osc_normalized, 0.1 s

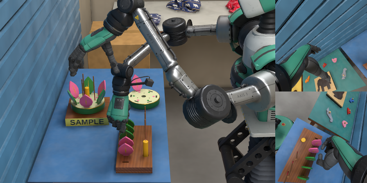R 496 -27 947, -5 -41 -91, 19 89 -42, 8, tips 17 31 106, 18 63 108, 6 44 74, -10 40 66, -21 39 60. L 556 246 1306, 1 0 -100, -100 0 -1, 96, tips 15 12 123, 21 -106 124, 4 -106 125, -13 -107 122, -28 -104 102. Base. Camera 396 1381 1831, 3 -88 -47, -100 -3 -1

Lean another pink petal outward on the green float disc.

[0.005, 0.111, -0.044, 0.006, 0.000, 0.043, 0.86, 0.000, 0.000, 0.000, 0.000, 0.000, 0.000, 0.000, 0.000, 0.000, 0.000, 0.000, 0.000, 0.000, 0.000, 0.000, 0.000, 0.000, 0.000, 0.000, 0.000, 0.000, -1.00, 0.000, 0.000, 0.000, 0.000, 0.000, 0.000, 0.000, 0.000, 0.000, 0.000, 0.000, 0.000, 0.000, 0.000, 0.000, 0.000, 0.000, 0.000]
